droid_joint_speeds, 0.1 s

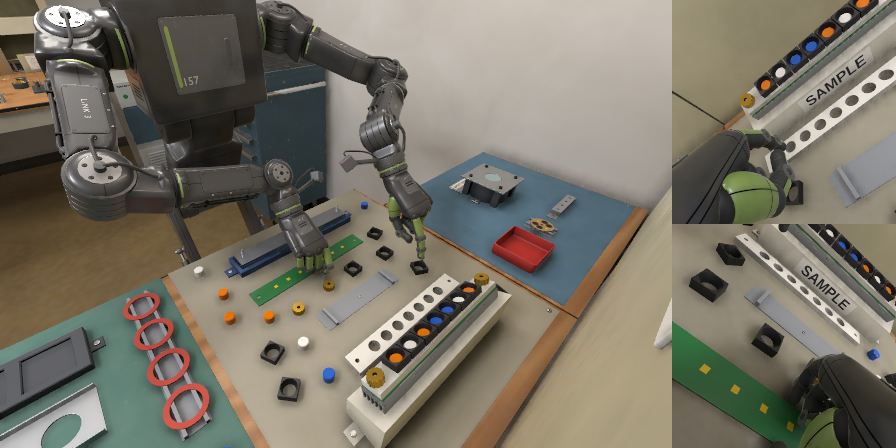R joints 60 16 -99 97 -160 78 -86, 446 14 -5, 0 0 -100, 100 2 0, 22, tips 17 21 106, 17 72 107, 6 43 72, -10 40 65, -21 39 59. L joints 64 38 -79 93 37 -65 62, 569 162 84, 0 0 -100, -100 1 0, 0, tips 33 -78 95, 29 -110 121, 5 -40 64, -10 -38 59, -22 -37 54. Torso joints 467. Base. Camera 870 -289 520, -60 52 -61, 65 76 1

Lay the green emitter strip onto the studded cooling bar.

[0.05, 0.02, 0.03, 0.07, 0.05, 0.05, -0.02, 0.93, 0.000, 0.010, -0.001, 0.000, -0.011, -0.002, 0.000, 0.001, -0.018, 0.000, 0.000, -0.015, 0.002, 0.000, -0.014, 0.00, 0.00, 0.00, 0.01, 0.00, 0.00, 0.00, 1.00, 0.000, 0.000, 0.000, 0.000, 0.000, 0.000, 0.000, 0.000, 0.000, 0.000, 0.000, 0.000, 0.000, 0.000, 0.000, 0.000, 0.000, 0.000, 0.00]
